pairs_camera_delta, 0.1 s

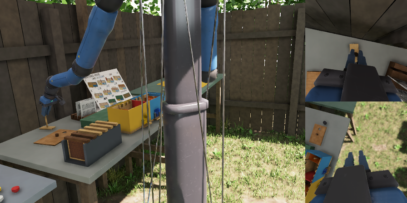R 342 -260 1576, 4 69 73, 100 -6 0, 19. L -651 71 1494, -40 81 43, 43 -25 87, 12. Base. Camera 505, -6 -97 -25

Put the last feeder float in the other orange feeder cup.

R: position x=+0 y=+0 z=+0 rotation rx=+0.1 ry=+0.0 rz=+0.0 | L: position x=+4 y=-14 z=-4 rotation rx=+0.3 ry=+0.4 rz=+0.5 grip=-12 | base forward=+0 left=+0 turn_left=+0.0
